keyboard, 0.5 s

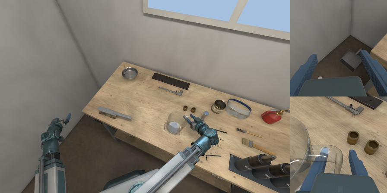R 271 829 404, -21 59 78, 97 4 24, 38. L -594 824 407, -31 58 76, 93 0 38, 80. Camera 921, -2 82 57, 100 3 0

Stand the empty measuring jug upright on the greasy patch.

R> d17 s59
